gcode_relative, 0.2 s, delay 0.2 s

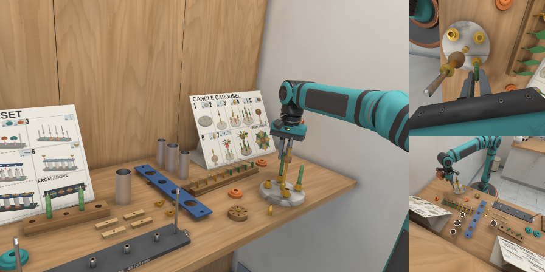R 466 -276 124, 0 -1 -100, 98 22 0, 12. Camera 56 700 517, 59 -74 -32, -77 -64 8

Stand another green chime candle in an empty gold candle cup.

G91 G1 X-0.4 Y-0.3 Z-5.0 A0.0 B0.0 C0.0 S8.6
